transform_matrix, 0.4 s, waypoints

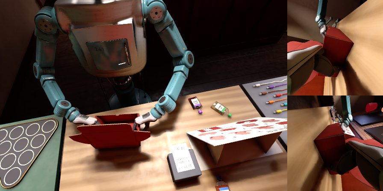R 468 -119 30, 60 23 -76, 4 95 31, 20, tips 12 33 122, 20 68 125, 4 68 125. L 481 111 20, 53 -24 -81, 4 97 -26, 5, tips 17 -39 123, 21 -58 123, 4 -60 126. Base. Camera 785 152 808, -57 0 -82, 8 100 -6
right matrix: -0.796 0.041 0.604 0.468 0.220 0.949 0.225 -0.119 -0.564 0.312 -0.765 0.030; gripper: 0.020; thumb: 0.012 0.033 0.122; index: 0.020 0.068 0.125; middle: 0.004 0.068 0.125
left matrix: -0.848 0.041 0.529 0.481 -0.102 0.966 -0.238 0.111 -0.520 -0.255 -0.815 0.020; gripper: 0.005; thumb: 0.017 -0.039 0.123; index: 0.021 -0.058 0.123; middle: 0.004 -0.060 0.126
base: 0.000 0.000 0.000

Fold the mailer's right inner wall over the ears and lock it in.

right matrix: -0.797 0.049 0.602 0.469 0.280 0.912 0.298 -0.124 -0.534 0.406 -0.741 0.018; gripper: 0.005; thumb: 0.017 0.041 0.121; index: 0.020 0.061 0.123; middle: 0.004 0.059 0.122
left matrix: -0.816 0.064 0.574 0.480 -0.096 0.965 -0.245 0.111 -0.570 -0.255 -0.781 0.012; gripper: 0.000; thumb: 0.018 -0.059 0.114; index: 0.020 -0.048 0.120; middle: 0.004 -0.051 0.121
